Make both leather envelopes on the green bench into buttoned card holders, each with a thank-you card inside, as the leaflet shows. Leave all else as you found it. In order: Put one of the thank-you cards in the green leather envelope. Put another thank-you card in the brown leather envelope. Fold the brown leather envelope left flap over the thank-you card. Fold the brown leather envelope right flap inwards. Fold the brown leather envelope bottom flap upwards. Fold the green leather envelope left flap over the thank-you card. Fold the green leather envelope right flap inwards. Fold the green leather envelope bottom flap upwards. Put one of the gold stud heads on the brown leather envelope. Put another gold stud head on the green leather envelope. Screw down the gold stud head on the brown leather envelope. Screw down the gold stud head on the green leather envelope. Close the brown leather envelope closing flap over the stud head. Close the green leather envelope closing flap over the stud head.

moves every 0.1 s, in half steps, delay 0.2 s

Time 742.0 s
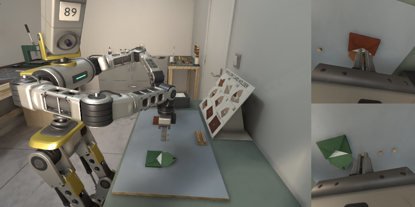C522 R509610417497600501506500600006e461552369 L508610481507600499506500600006e475535545

R475502435499500491500
R485500458499500496500
R492500480
hold
hold
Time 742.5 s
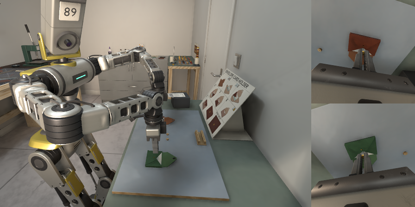C522 R502610399507600500506500600006e447551348 L507610481507600499506500600006e475535545

hold
R499504502498500495508 L498504499499500496508
R496508501498500489500 L496508501500500489500
R492514499499498478500 L491514501499500480500
R489518500499498474508 L490518498499500474508
R491520501500498477500 L492520499498502476500
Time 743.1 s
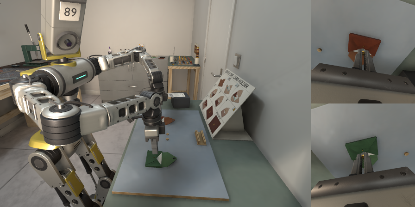C522 R501611399511599499506501600007e446551347 L507611481511599499507500600007e475535545

R497520503500498483500 L496520499499502485500
R499518502e495504496 L498518499498500493500
R500516500500500500500e502496501 L498514499
R501508498499500508500e507496505 L499508502502500507500
R501506498500500517500 L499506502502500518500e507498488
